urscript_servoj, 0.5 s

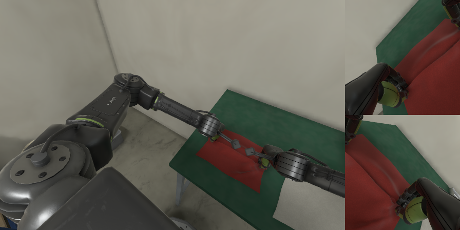R joints 88 29 -118 102 37 -56 87, 517 -94 15, 3 -6 -100, 98 18 2, 0, tips 17 33 123, 21 48 125, 5 48 125, -12 47 122, -28 49 110. L joints 77 36 -103 106 33 -66 81, 506 120 16, 2 6 -100, -100 9 -1, 0, tips 16 -38 123, 21 -53 125, 4 -50 125, -13 -47 122, -28 -49 109. Torso joints 461. Base. Camera 86 48 580, 55 41 -73, 60 -80 0
servoj([1.5369, 0.5102, -2.0632, 1.7792, 0.6479, -0.9799, 1.5243]) # right
rq_move(255) # right
set_thumb([0.017, 0.033, 0.123]) # right
set_index([0.021, 0.048, 0.125]) # right
set_middle([0.005, 0.048, 0.125]) # right
set_ring([-0.012, 0.047, 0.122]) # right
set_little([-0.028, 0.049, 0.110]) # right
servoj([1.3386, 0.6349, -1.8057, 1.8422, 0.5806, -1.1521, 1.4190]) # left
rq_move(255) # left
set_thumb([0.016, -0.038, 0.123]) # left
set_index([0.021, -0.053, 0.125]) # left
set_middle([0.004, -0.050, 0.125]) # left
set_ring([-0.013, -0.047, 0.122]) # left
set_little([-0.028, -0.049, 0.109]) # left
set_torso([0.461])
set_base([0.000, 0.000, 0.0000])

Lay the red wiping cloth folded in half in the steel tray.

servoj([1.6164, 0.5261, -2.0547, 1.8378, 0.7207, -1.0120, 1.5038]) # right
set_thumb([0.015, 0.040, 0.122]) # right
set_index([0.021, 0.044, 0.123]) # right
set_middle([0.005, 0.045, 0.124]) # right
servoj([1.4067, 0.6577, -1.7879, 1.8967, 0.6570, -1.1940, 1.3914]) # left
set_thumb([0.016, -0.043, 0.122]) # left
set_index([0.021, -0.048, 0.124]) # left
set_middle([0.004, -0.046, 0.125]) # left
set_base([0.000, 0.000, -0.0001])
